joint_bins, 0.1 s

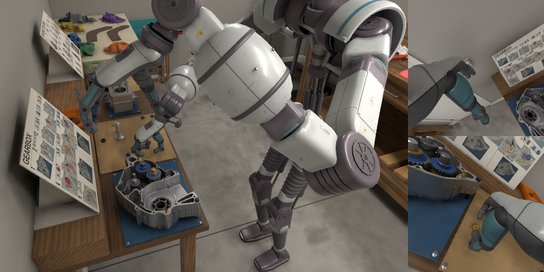R joints 42 42 -63 106 18 -68 62, 625 -141 14, 0 1 -100, 100 0 0, 22, tips 24 28 134, 25 88 135, 9 54 92. L joints 75 46 -36 100 54 -100 33, 729 303 523, 0 0 -100, -100 0 0, 119, tips 22 14 152, 30 -130 154, 6 -130 154. Torso joints 568. Base. Camera 773 870 895, -29 -74 -61, -94 35 3

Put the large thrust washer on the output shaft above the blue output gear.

128 128 128 128 128 128 128 48 128 128 128 128 128 128 128 128 128 128 128 128 128 128 128 128 255 128 128 128 128 128 128 128 128 128 128 128 128 128
